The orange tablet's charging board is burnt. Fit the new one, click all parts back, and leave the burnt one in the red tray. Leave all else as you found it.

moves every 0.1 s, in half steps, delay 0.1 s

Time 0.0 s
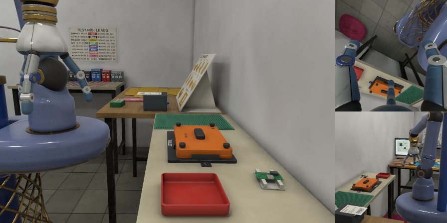C513 R439525375500600501496499600142t500418647i571541647m429541647e396434437

hold
B501495499
B504484497
B507469495
B509458494
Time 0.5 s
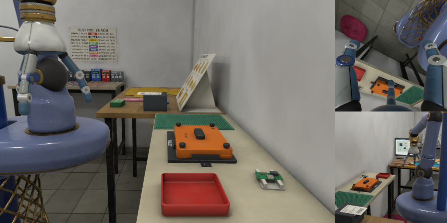C513 R440525368500600500497500600142t500418647i571541647m429541647e398434430

B509454493
B509458493
B507467495
B504482497
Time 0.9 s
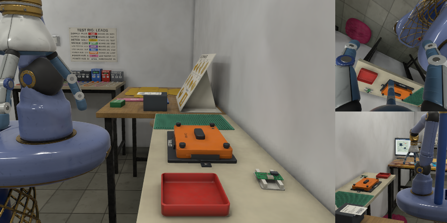C513 R443525350500600501498499600142t500418647i571541647m429541647e402434414

hold
hold
hold
hold
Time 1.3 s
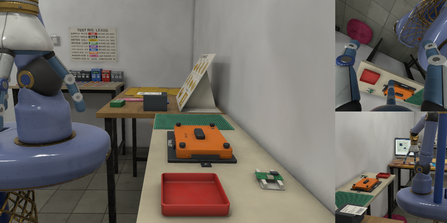C513 R443525349500600501499499600142t500418647i571541647m429541647e402434412

hold
hold
hold
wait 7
R510502514500494500500t500501500i499500500m501500500
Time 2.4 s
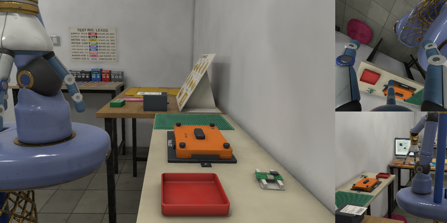C513 R443525349500600501499499600142t500418647i571541647m429541647e402434412

R522506530500486500500t500507500i494497500m506497500
R536508550500476500500t500512500i490494500m510494500
R547510562500470500500t500511500i490494500m510494500
R551512569500466500500t500509499i491495499m509495499
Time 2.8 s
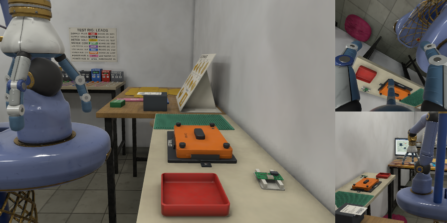C513 R449526356500600500486500599130t500427647i563537647m437537647e399434413

R551512569501466498500t500506500i491495500m509495500
R551512569503466499500t500505500i491494500m509494500
R553512570503466499500t500505500i490494500m510494500
R552512572501466498500t500507500i490494500m510494500
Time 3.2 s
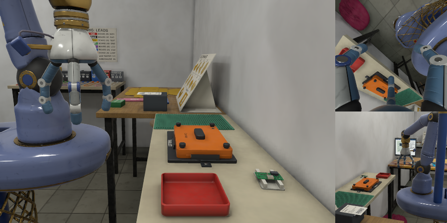C513 R459529370499600500463500593108t500435647i552530647m448530647e398435412

R552512572501466498500t500508500i490494500m510494500
R552512572503466499500t500508500i490494499m510494499
R553512570503466499500t500508500i490494495m510494495
R552512572503466499500t500508500i490494491m510494491
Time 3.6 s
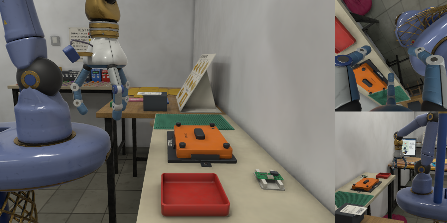C513 R470532385499600500441500581083t500445647i540523646m460523646e403434411

R552512572501466498500t500509500i489494487m511494487
R552512572501466498500t500510497i490494490m510494490
R551512569503466499500t500512492i490494494m510494494
R553512570503466499500t500512489i490495498m510495498
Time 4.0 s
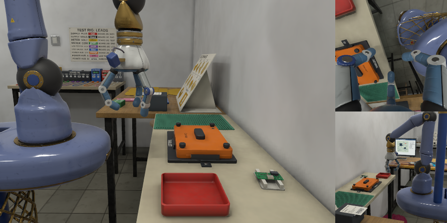C513 R479534398500600499425500566058t500454646i528516634m472516634e409433412

R553512570503466499500t500512489i490494500m510494500
R552512572503466499500t500510493i495498500m505498500
R552512572501466498500t500508497i495497500m505497500
R552512572501466498500t500506499
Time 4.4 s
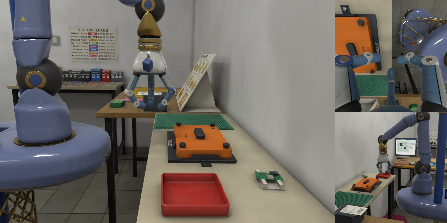C513 R490537412500600500411500546032t500469634i518510633m482510633e420433415

R552512572501466498500t500505500i498499500
R553512570503466499500t500505500
R553514570502466501500t500507500
R548524564500468500500t500504498i495497497m505497497
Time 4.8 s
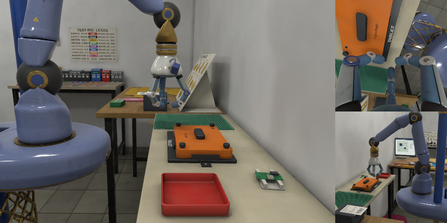C513 R500539427500600500403500523024t500476633i516509633m485509633e431435420

R540536557501474498500t500502500i500500499m499500500
R525542533503484499500t500502500i501500500m499501500
R511540512
R502524501
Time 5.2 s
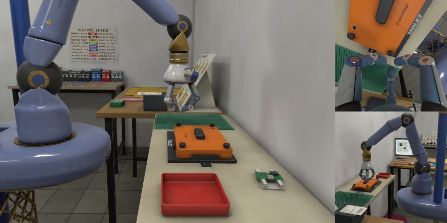C513 R509547438499600500400499504020t500481633i515509632m485508632e444439426

R500508500
hold
R501500498
hold
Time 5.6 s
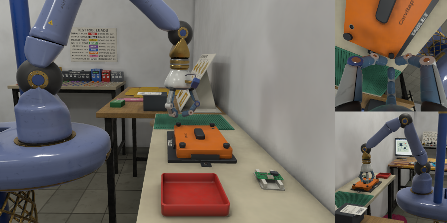C513 R509549438500600500400500505020t500482633i516509632m485509632e444439426

hold
hold
R501508498
R501518496
R501530496
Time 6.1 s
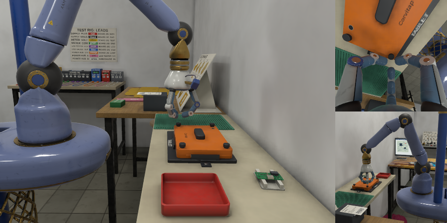C513 R509550438500600500400500505020t500482633i516509632m485509632e444439426

R503536499
R500532500
R500520500
hold
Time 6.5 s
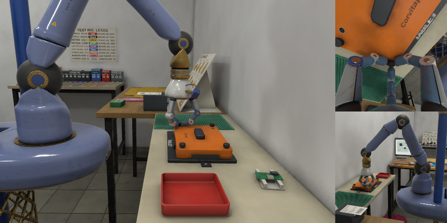C513 R509557437499600500400499505020t500482633i516509632m485509632e449441427

R500502500
Rt500502500i498499500m502499500
Rt500505500i496498500m504497500
hold
Rt500504500i496498500m504497500
